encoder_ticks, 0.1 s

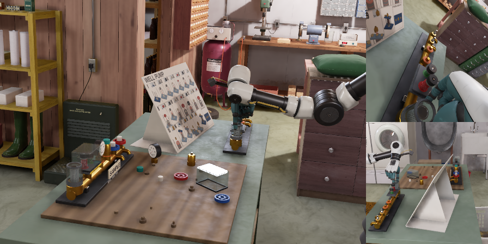R joints 36 22 64 -19 -109 96, 467 -512 990, 0 1 -100, -43 -90 -1, 21, tips 16 22 124, 14 71 125, 6 45 63, -10 43 56, -22 42 51. Torso joints 446. Base. Camera 852 1140 1482, -10 -95 -28, -99 9 4
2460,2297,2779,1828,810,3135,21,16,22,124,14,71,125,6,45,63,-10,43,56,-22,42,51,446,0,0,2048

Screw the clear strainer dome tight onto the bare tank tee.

2503,2288,2708,1816,784,3214,5,22,61,109,22,32,108,6,45,63,-10,43,56,-22,42,51,446,0,0,2048
